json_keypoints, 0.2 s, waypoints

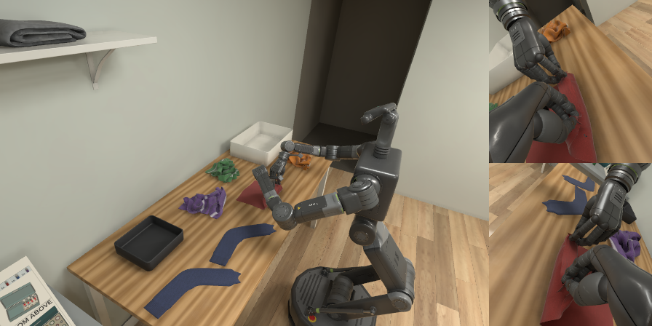R 487 -109 91, -10 3 -99, 18 98 1, 0, tips 14 51 120, 23 55 125, 3 57 125, -12 51 122, -27 53 110. L 487 22 87, -10 -4 -99, -10 99 -3, 0, tips 15 -49 121, 22 -58 126, 3 -57 125, -12 -51 122, -27 -53 109. Base. Camera 20 1278 1052, 39 -77 -50, -88 -48 5
{"right": {"points": [499.0, -111.7, 210.1, 485.5, -118.5, 90.6, 489.1, -98.8, 90.7], "thumb": [14.4, 50.8, 119.9], "index": [22.6, 54.9, 125.0], "middle": [3.1, 56.9, 124.6], "ring": [-12.2, 51.2, 121.5], "little": [-27.2, 52.6, 109.6]}, "left": {"points": [499.2, 26.7, 206.3, 486.3, 32.3, 86.7, 488.2, 12.4, 87.3], "thumb": [14.8, -49.1, 120.6], "index": [22.3, -58.4, 126.0], "middle": [3.1, -57.0, 125.1], "ring": [-12.3, -50.9, 121.9], "little": [-27.2, -53.1, 109.4]}, "base": [0.0, 0.0, 0.000]}

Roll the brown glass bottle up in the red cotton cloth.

{"right": {"points": [513.9, -111.7, 202.5, 497.9, -118.5, 83.3, 501.6, -98.9, 83.4], "thumb": [20.7, 78.0, 101.7], "index": [19.1, 33.0, 113.8], "middle": [4.4, 45.9, 119.2], "ring": [-12.2, 51.9, 121.4], "little": [-27.1, 52.6, 109.6]}, "left": {"points": [513.3, 26.3, 200.1, 497.9, 32.0, 80.8, 499.9, 12.1, 81.2], "thumb": [20.7, -78.5, 101.2], "index": [19.2, -32.5, 113.8], "middle": [4.2, -45.2, 119.5], "ring": [-12.2, -51.0, 121.8], "little": [-27.5, -53.6, 109.4]}, "base": [-0.1, -0.1, 0.000]}
